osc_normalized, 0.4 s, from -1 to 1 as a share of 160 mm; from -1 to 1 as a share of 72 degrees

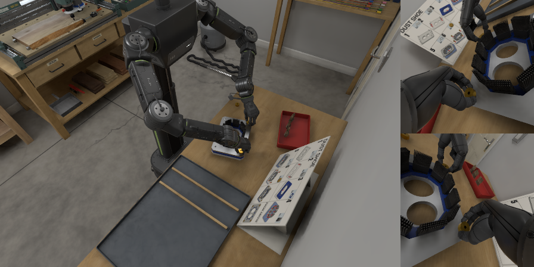R 551 -122 903, -1 -2 -100, 53 85 -2, 17, tips 13 24 104, 21 53 105, 5 54 105, -8 34 51, -17 33 47. L 491 61 903, 0 1 -100, -87 49 1, 17, tips 14 -26 104, 20 -55 105, 6 -55 105, -8 -33 51, -17 -33 46. Base. Camera 831 -752 1873, -40 48 -78, 80 59 -5

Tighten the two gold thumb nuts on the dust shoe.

[0.004, 0.007, 0.002, 0.003, 0.002, -0.421, 0.95, 0.000, 0.000, 0.000, 0.000, 0.000, 0.000, 0.000, 0.000, 0.000, 0.001, 0.000, -0.010, -0.004, 0.001, -0.012, 0.001, 0.000, -0.001, 0.002, 0.007, -0.429, 0.98, 0.000, 0.000, 0.000, 0.000, 0.000, 0.000, -0.005, 0.005, -0.006, 0.001, 0.001, -0.008, 0.000, 0.000, -0.007, 0.000, 0.000, 0.000]
